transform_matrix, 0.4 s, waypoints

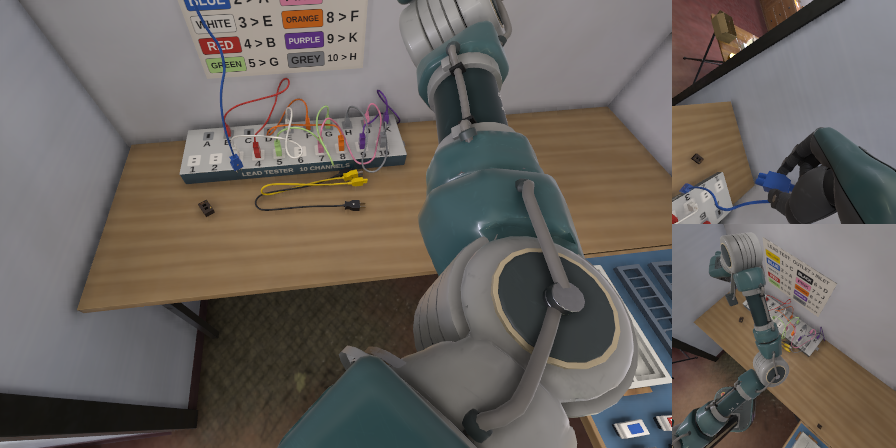R 586 -274 555, 41 -7 -91, 17 99 0, 6, tips 17 31 124, 16 60 125, 6 45 63, -10 43 56, -22 42 51. Base. Head -45 57. Camera 103 -54 693, 38 -38 -84, -71 -71 0
matrix: -0.895 0.168 0.413 0.586 0.155 0.986 -0.066 -0.274 -0.418 0.005 -0.908 0.555; gripper: 0.006; thumb: 0.017 0.031 0.124; index: 0.016 0.060 0.125; middle: 0.006 0.045 0.063; ring: -0.010 0.043 0.056; little: -0.022 0.042 0.051
base: 0.000 0.000 0.000
head: -0.783 1.001

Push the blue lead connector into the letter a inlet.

matrix: -0.894 0.167 0.415 0.585 0.155 0.986 -0.064 -0.264 -0.420 0.007 -0.908 0.524; gripper: 0.000; thumb: 0.018 0.044 0.120; index: 0.018 0.045 0.119; middle: 0.006 0.045 0.062; ring: -0.010 0.044 0.056; little: -0.021 0.042 0.051
